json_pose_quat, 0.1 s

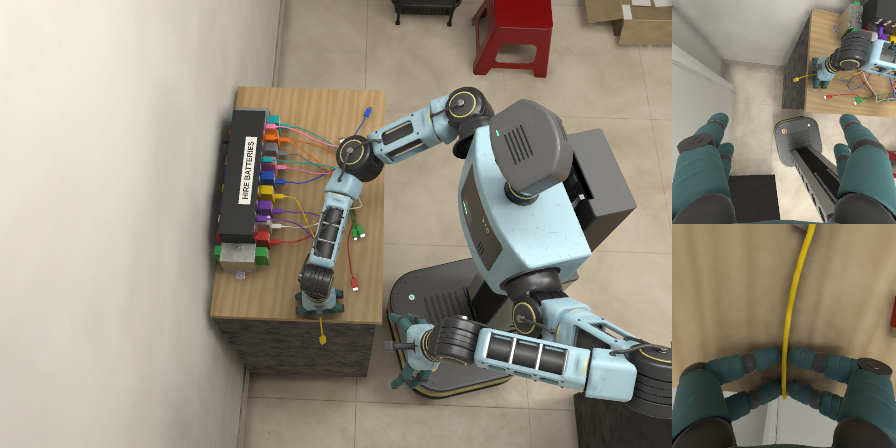R 475 -1 791, 1 0 -100, -99 17 -1, 6, tips 19 -11 108, 19 11 108, -19 11 108, -19 -11 108. L 343 229 1154, 29 -21 -93, -21 -97 15, 112, tips 19 66 131, 19 -66 131, -19 -66 131, -19 66 131. Base. Camera 522 477 2435, -8 -39 -92, -97 22 -1
{"right": {"position": [0.475, -0.001, 0.791], "rotation": [0.004, -0.644, 0.765, 0.000], "gripper": 0.006, "thumb": [0.019, -0.011, 0.108], "index": [0.019, 0.011, 0.108], "middle": [-0.019, 0.011, 0.108], "ring": [-0.019, -0.011, 0.108]}, "left": {"position": [0.343, 0.229, 1.154], "rotation": [0.093, 0.979, -0.093, 0.158], "gripper": 0.112, "thumb": [0.019, 0.066, 0.131], "index": [0.019, -0.066, 0.131], "middle": [-0.019, -0.066, 0.131], "ring": [-0.019, 0.066, 0.131]}, "base": [0.000, 0.000, 0.000]}

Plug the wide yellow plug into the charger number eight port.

{"right": {"position": [0.475, -0.001, 0.786], "rotation": [0.003, -0.644, 0.765, 0.001], "gripper": 0.000, "thumb": [0.019, -0.007, 0.109], "index": [0.019, 0.007, 0.109], "middle": [-0.019, 0.007, 0.109], "ring": [-0.019, -0.007, 0.109]}, "left": {"position": [0.344, 0.229, 1.153], "rotation": [0.093, 0.979, -0.093, 0.157]}}
